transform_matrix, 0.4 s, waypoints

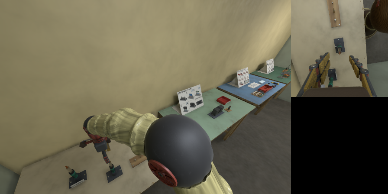R 423 332 282, 0 -1 -100, -98 -18 1, 60. Base. Camera 61 176 937, 80 -18 -57, -22 -98 0
matrix: 0.183 -0.983 -0.004 0.423 -0.983 -0.182 -0.008 0.332 0.007 0.006 -1.000 0.282; gripper: 0.060
base: 0.000 0.000 0.000

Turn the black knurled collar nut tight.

done
